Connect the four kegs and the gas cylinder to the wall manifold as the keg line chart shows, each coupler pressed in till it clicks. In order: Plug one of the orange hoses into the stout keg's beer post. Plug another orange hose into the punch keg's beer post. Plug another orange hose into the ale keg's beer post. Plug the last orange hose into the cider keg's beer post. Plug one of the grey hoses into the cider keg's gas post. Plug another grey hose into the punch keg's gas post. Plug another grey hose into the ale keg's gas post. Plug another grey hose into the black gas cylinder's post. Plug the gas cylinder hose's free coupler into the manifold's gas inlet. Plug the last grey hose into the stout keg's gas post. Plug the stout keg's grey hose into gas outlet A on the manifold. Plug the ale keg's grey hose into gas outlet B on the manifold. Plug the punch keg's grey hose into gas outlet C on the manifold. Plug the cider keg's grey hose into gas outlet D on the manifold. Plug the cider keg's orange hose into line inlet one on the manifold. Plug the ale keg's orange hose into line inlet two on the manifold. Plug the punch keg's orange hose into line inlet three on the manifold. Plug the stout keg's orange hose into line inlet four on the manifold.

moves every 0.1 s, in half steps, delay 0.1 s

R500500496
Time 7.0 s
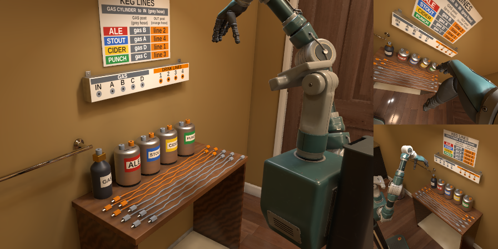C519 R532513532500600500440500580096t515488623i521606624m504606625r487607622l472604602e600524494

R500496496
R500486496e499490502
R500476496e501476503
R500464496e503464503
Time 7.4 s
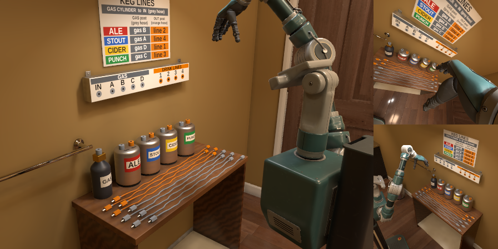C519 R532511532500600500440500580096t515488623i521606624m504606625r487607622l472604602e599523494

R500454496e494458500
R499444497e483456495
R497446497e484456496
R498452495e496456500
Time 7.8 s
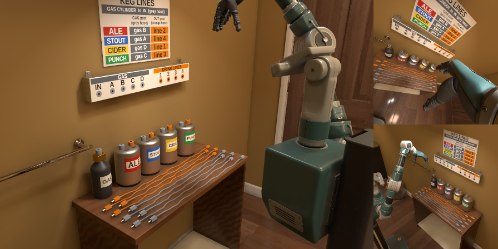C519 R532501532500600500440500580096t515488623i521606624m504606625r487607622l472604602e598515493

R500456496e503456503
R501456496e503456503
R501454496e500456500
R500454496e498456499
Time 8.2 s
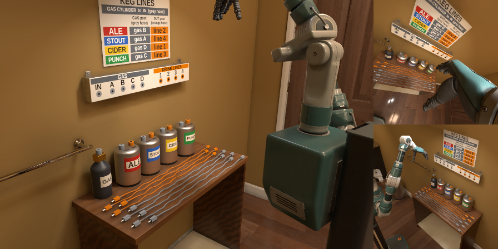C519 R532492532500600500440500580096t515488623i521606624m504606625r487607622l472604602e598506493

R498454495e496456500
R498454495e497458501
R500456496e499458502
R500458496e501458503
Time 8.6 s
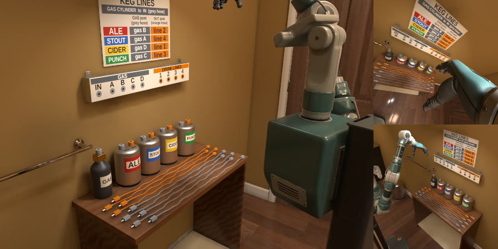C519 R532482532500600500440500580096t515488623i521606624m504606625r487607622l472604602e597497493

R500460496e503458503
R500458496e503458503
R500456496e501458503
R500454496e497456501
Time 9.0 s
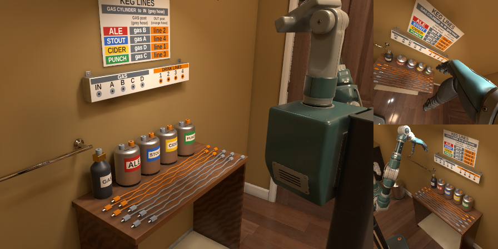C519 R532474532500600500440500580096t515488623i521606624m504606625r487607622l472604602e598488493

R500458496e505456504
R500468496e520456508
R500480496e519470507
hold
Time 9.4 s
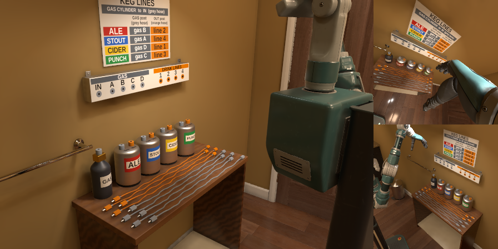C519 R532466532501600500440500580096t515488623i521606624m504606625r487607622l472604602e599479494

hold
hold
hold
hold
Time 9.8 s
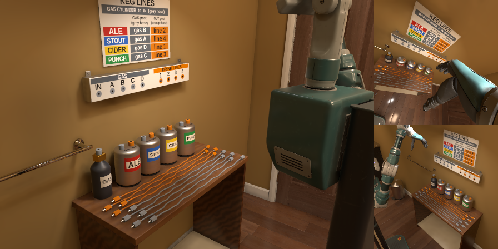C519 R532466532500600500440500580096t515488623i521606624m504606625r487607622l472604602e600477494

hold
Ri499500500m500490500r500497501
Ri497500500m500466493r500476499l501488505
Ri495500500m501445471r501442481l505457504
Ri495500500m502451457r502440455l507438480
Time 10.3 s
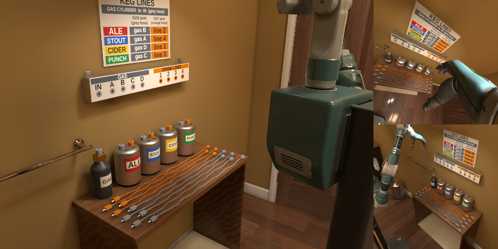C519 R532466532500600500440500580096t515488623i520606624m504592625r487599623l472602604e600477494

Rm501474462r503463450l505451456
Rl503479458
Rm501498493
Rm501500495l500501492
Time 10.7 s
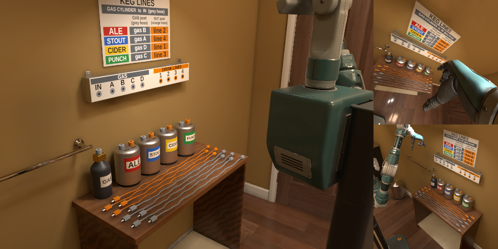C519 R532466532500600500440500580072t515488623i515605624m506544580r490540572l478538568e600477494

Rr500500498l500501497
Rm500500497r500500498l500500498
Rr500501497l500500499
Rr500500498
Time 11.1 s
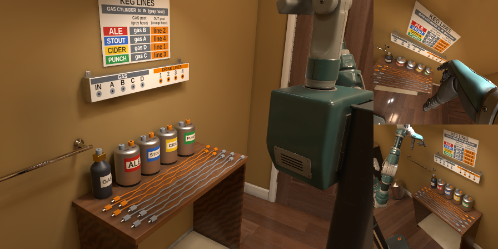C519 R532466532500600500440500580072t515488623i515605624m506544574r490540568l479539560e600477494

hold
Rr500500499
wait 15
R495502496
R488508497499502502500
R478516500499502504500
R470522501498504506500e497512525
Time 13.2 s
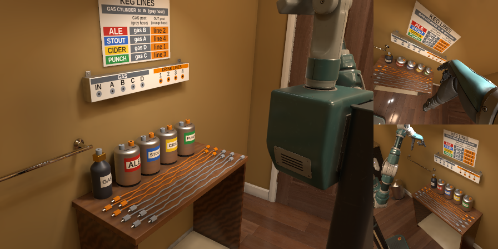C519 R531466532500600500441500581072t515488623i515605624m506543574r490540566l478539560e600477494

R460528499497504507500e494516532
R449534497496506509500e492520536
R443536492497506514500e495522539
R438538488494504519500e496526543
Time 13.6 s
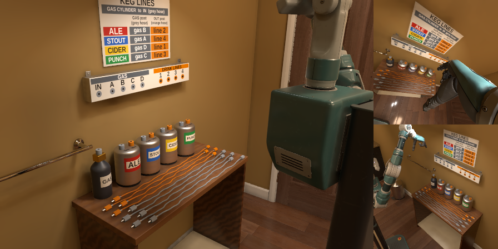C519 R523472533495600498443499582072t515488623i515605624m506543574r490540566l478539560e599480500

R429538478497498525500e496532548
R413538465505478526500e493536551
R399538445517452522500
R396540426524434520500
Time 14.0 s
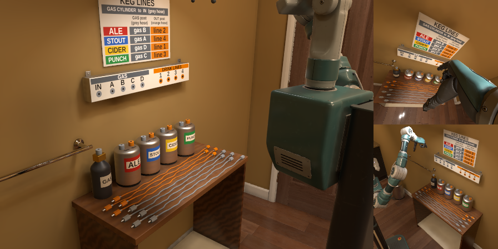C519 R507480529480598496441491580072t515488623i515605624m506543574r490540566l478539560e598486509

R402548412531426519500e490536541
R413576405535418514500e494540543
R428622409535418505500e492548546
R454664432517438496500
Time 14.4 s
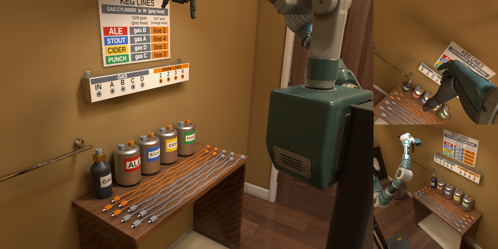C519 R487491513469595503412470537072t515488623i515605624m506543574r490540566l478539560e595493517

R487678469491476486500e489586571
R513668499471510480500e492602574
R528652511464528482500e497610568
R532638511464534483500e502614559
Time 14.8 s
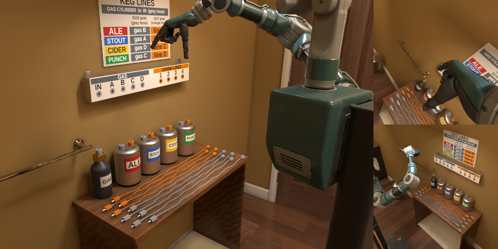C519 R483524505475597495404477517072t515488623i515605624m506543574r490540566l478539560e593509530

R536626508467536487500e504612549
R535616505470538490500e510610540
R537606504472538493500e515608532
R537594504474540496500e516606524
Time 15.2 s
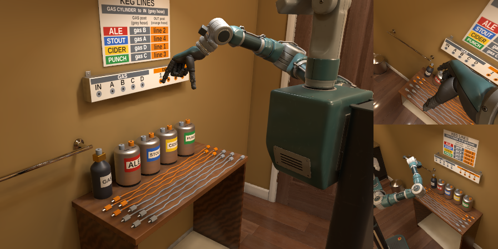C519 R490551507480595477411492545072t515488623i515605624m506543574r490540566l478539560e595532540

R540584503475540499500e522596515
R538574502478540500500e523592511
R537564504480538503500
R533554502481536503500e529576503
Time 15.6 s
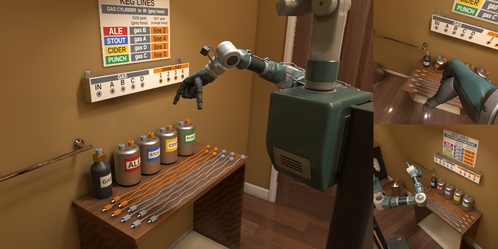C519 R498569508473590466427503568072t515488623i515605624m506543574r490540566l478539560e599552544

R533548502483534504500e525574497
R529540503485532505500e525566497
R527532502487528506500e526548495
R523526501490522504500e520544493
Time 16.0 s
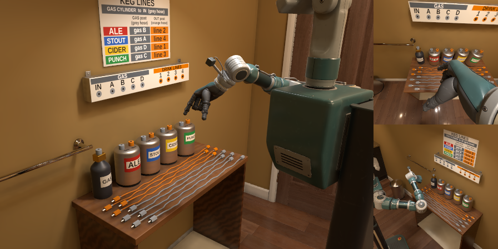C519 R504578509460584463446511583072t515488623i515605624m506543574r490540566l478539560e605566544

R520518499492518503500e519532495
R515514500495514502500e515526495
R509510499497510503500e512518496
R503504497e507508498
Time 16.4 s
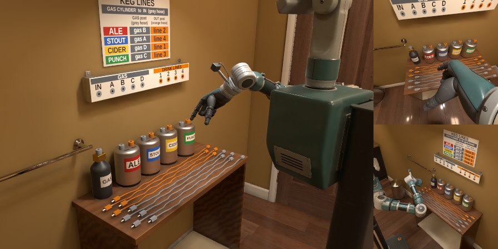C519 R509583510453580464458515589072t515488623i515605624m506543574r490540566l478539560e608574543

hold
hold
hold
hold
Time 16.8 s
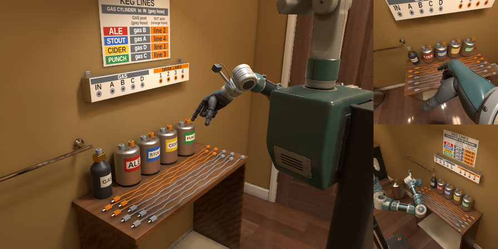C519 R509583510451580465459515590072t515488623i515605624m506543574r490540566l478539560e609575543

hold
R500498494
R498498493
hold
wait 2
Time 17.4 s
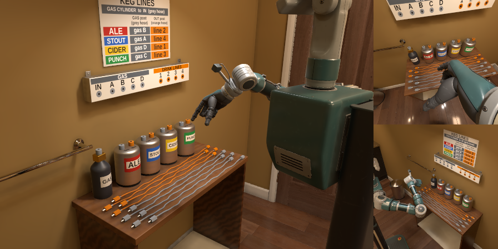C519 R509583510451580465459515590072t515488623i515605624m506543574r490540566l478539560e608574543

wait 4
R501502496t500501500i500496501
R502504494t500506502i500488502
R501506492499500502500t500511501i500483501
R502506490t500515501i500486501
R501506492499498502500i500489500
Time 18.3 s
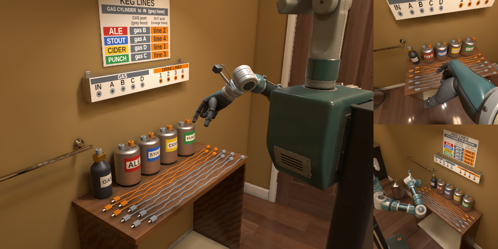C519 R509584509451579464459515590056t515496625i515590625m506543574r490540566l478539560e609575543

R501506492t500510500i500488500
Rt500511500i500489500
Rt500511500i500488500
Rt500510500i500488500
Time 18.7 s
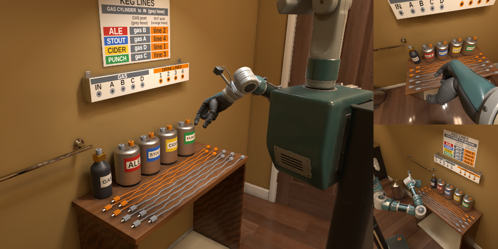C519 R510585508450579464458515590034t515511625i515577626m506543574r490540566l478539560e610576542

Rt500509500i500494500
Rt500509500i500495500
Ri500498500
Rt501510498i502486497m500500499r500500499l501500499 B501499501
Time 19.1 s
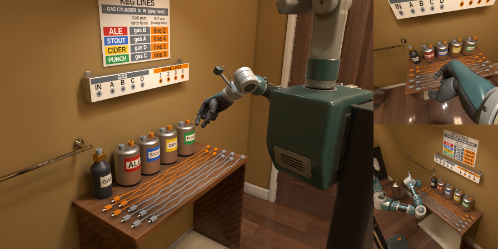C519 R510585508450579464458515590019t515522625i515568626m506543574r490540566l478539560e610576542

Rt500503500i500499500m500501500r499500500l501500500 B506495508
Rt500508498i500494498m500501500r500500499l500500499 B515487522
Rt499500501i499506501m500500501r500500501l500500501 B527478539
Rl500500501 B537470554
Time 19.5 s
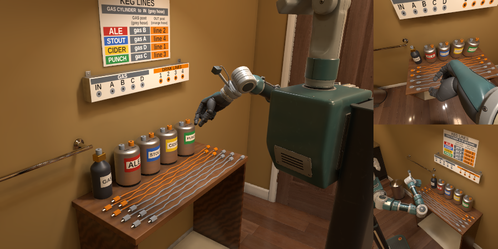C519 R507585509452579462455515588008t516529624i516561624m506544574r490540565l479539559e607576546

Rl501500500 B545464564
Rt500499500 B550461570
R499500497 B551461572
B549462570
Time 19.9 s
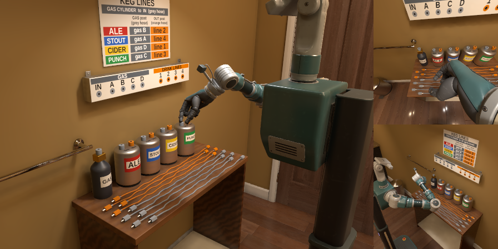C519 R493585518460579453440515578012t515527625i515566625m506544575r490540566l479539560e586576570

B544466564
B537471553
B527479539
B516487523
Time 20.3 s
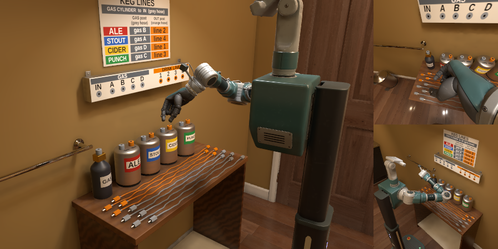C519 R477585522468579447427515566012t515527624i515566625m506544575r490540566l479539560e559576590

hold
hold
hold
hold
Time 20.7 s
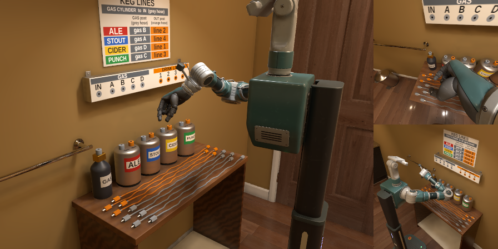C519 R475585522470579447425515565012t515527624i515566625m506544575r490540566l479539560e552576594

hold
hold
hold
hold
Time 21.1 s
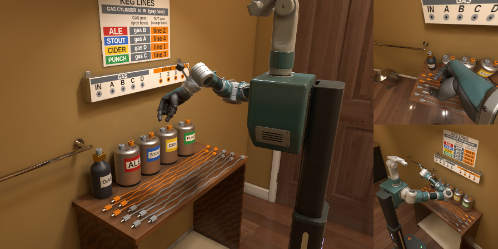C519 R475585523470579446425515565012t515527624i515566625m506544575r490540566l479539560e553576594

R496506494500500500500
R490516494498500499500
R480532490495500496500
R471546486493500495500
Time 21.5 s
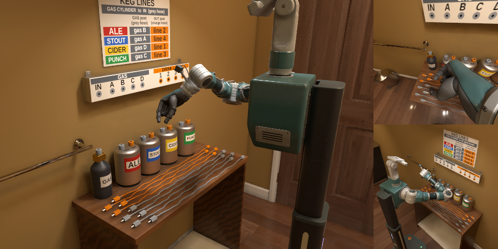C519 R474587522470578446425516564012t515527624i515566625m506544575r490540566l479539560e552577594

R460564482491500494500
R452574479491500494500
R450582480491500496500
R447584481493500497500e489540474
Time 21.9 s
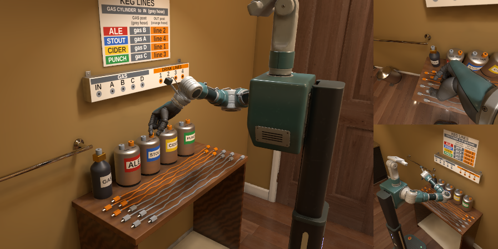C519 R465601519474576441426524563012t515527624i515566625m506544575r490540566l479539560e550585590

R448586486494502498500e489536474
R448584490e489536474
R449586499499502502500e491536473
R449586504e493534474
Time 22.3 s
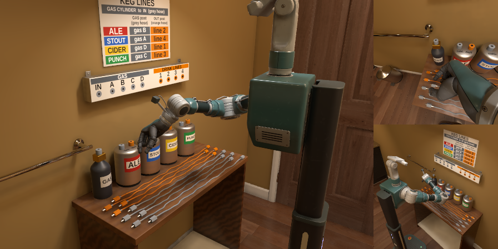C519 R454618516475574438427527562012t515527624i515566625m506544575r490540566l479539560e547592584

R449584510501502503500e491530473
R450586512503504503500e488528471
R450586512507502505500
R449586514509500506500
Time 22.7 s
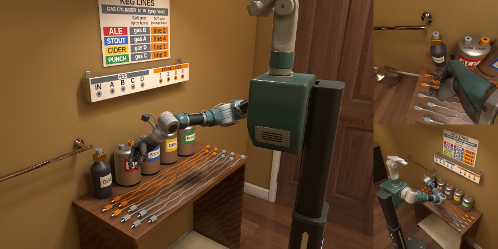C519 R443636519473575439427526563012t515527624i515566625m506544575r490540566l479539560e545599578

R451584515509500506500
R454584514510500506500
R458580514510498506500e476514463
R465574512509498504500
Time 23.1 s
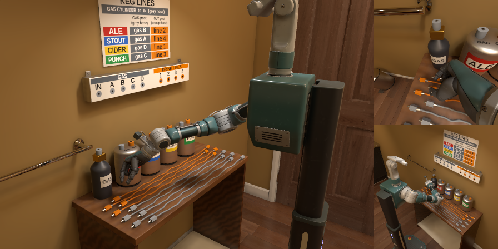C519 R433654522471577443425519564012t515527624i515566625m506544575r490540566l479539560e541604571

R471558512507498503500
R481548510506500502500
R489530506
R495518502
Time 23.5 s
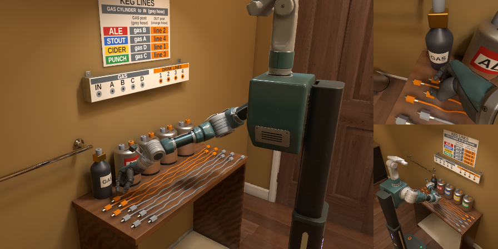C519 R428666524471579446424515564012t515527624i515566625m506544575r490540566l479539560e537606564

hold
hold
hold
R495506502502500501500
R488514508501498503500
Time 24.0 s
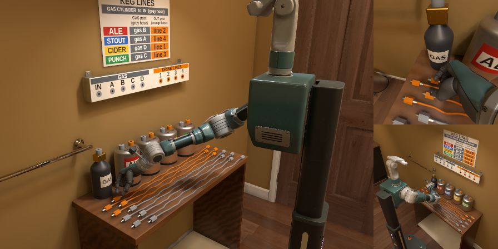C519 R427668525470579447424515564012t515527624i515566625m506544575r490540566l479539560e537607563

R483522510503498503500
R480528512503500503500
R486532507
R494532504
